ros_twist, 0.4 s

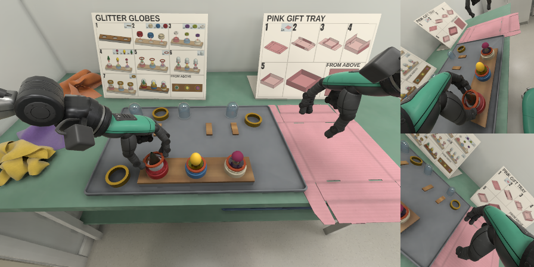R 453 -260 165, 0 1 -100, 98 19 0, 61, tips 15 9 124, 24 85 125, 6 85 126, -10 40 66, -21 39 59. L 409 113 83, -14 -13 -98, -65 76 -1, 42, tips 15 -19 124, 24 -76 125, 6 -75 125, -10 -42 56, -22 -41 51. Base. Head 0 35. Camera 180 0 416, 68 0 -74, 0 -100 0

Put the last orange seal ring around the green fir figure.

right_twist: {linear: {x: 0.000, y: 0.000, z: 0.000}, angular: {x: 0.00, y: 0.00, z: 0.00}}
right_gripper: {position: 0.061}
right_thumb: {thumb_x: 0.000, thumb_y: 0.000, thumb_z: 0.000}
right_index: {index_x: 0.000, index_y: 0.000, index_z: 0.000}
right_middle: {middle_x: 0.000, middle_y: 0.000, middle_z: 0.000}
right_ring: {ring_x: 0.000, ring_y: 0.000, ring_z: 0.000}
right_little: {little_x: 0.000, little_y: 0.000, little_z: 0.000}
left_twist: {linear: {x: -0.001, y: 0.001, z: -0.017}, angular: {x: 0.00, y: 0.01, z: 0.01}}
left_gripper: {position: 0.028}
left_thumb: {thumb_x: 0.000, thumb_y: 0.000, thumb_z: 0.000}
left_index: {index_x: 0.000, index_y: 0.000, index_z: 0.000}
left_middle: {middle_x: 0.000, middle_y: 0.000, middle_z: 0.000}
left_ring: {ring_x: 0.000, ring_y: 0.000, ring_z: 0.000}
left_little: {little_x: 0.000, little_y: 0.000, little_z: 0.000}
cmd_vel: {linear: {x: 0.000, y: 0.000}, angular: {z: 0.000}}
head: {pan: 0.00, tilt: 0.00}
